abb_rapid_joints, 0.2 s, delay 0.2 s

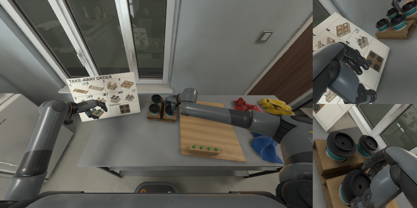R joints 49 58 -71 111 40 -47 44, 578 -95 100, 1 -1 -100, 85 53 1, 59, tips 17 9 124, 27 85 125, 6 85 125, -13 40 65. L joints -5 37 14 114 72 -72 -32, 508 342 134, 13 -21 -97, -77 60 -23, 44, tips 17 -17 124, 26 -77 124, 6 -77 124, -15 -77 121. Torso joints 741. Base. Head 0 49. Camera 128 0 653, 66 0 -75, 0 -100 0
T_ROB_R: MoveAbsJ [49.1,58.1,-70.7,110.7,40.0,-46.5,44.5], vmax, fine, tool0;
T_ROB_R: g_MoveTo 59.1;
T_ROB_R: Set_thumb [17.1,9.1,123.7];
T_ROB_R: Set_index [27.0,84.8,124.8];
T_ROB_R: Set_middle [5.6,84.7,124.9];
T_ROB_R: Set_ring [-13.1,40.0,65.5];
T_ROB_L: MoveAbsJ [-5.0,37.3,13.8,114.2,72.4,-72.1,-32.1], vmax, fine, tool0;
T_ROB_L: g_MoveTo 43.7;
T_ROB_L: Set_thumb [16.7,-17.0,123.6];
T_ROB_L: Set_index [26.3,-77.2,124.3];
T_ROB_L: Set_middle [5.6,-77.1,124.4];
T_ROB_L: Set_ring [-15.3,-77.2,121.4];
Set_torso [740.7];
Set_base [0.0,0.0,0.0];
Set_head [0.0,48.7];

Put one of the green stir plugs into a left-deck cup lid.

T_ROB_R: MoveAbsJ [50.9,59.9,-69.3,113.2,43.1,-48.7,43.9], vmax, fine, tool0;
T_ROB_R: g_MoveTo 60.4;
T_ROB_R: Set_thumb [17.3,8.4,123.7];
T_ROB_R: Set_index [27.5,85.3,124.8];
T_ROB_R: Set_middle [5.6,85.0,125.0];
T_ROB_R: Set_ring [-13.4,40.5,66.9];
T_ROB_L: g_MoveTo 43.8;
T_ROB_L: Set_thumb [16.7,-17.2,123.6];
T_ROB_L: Set_index [26.6,-76.6,124.3];
T_ROB_L: Set_middle [5.6,-76.6,124.4];
T_ROB_L: Set_ring [-15.5,-76.8,121.3];
Set_base [0.1,0.0,0.0];
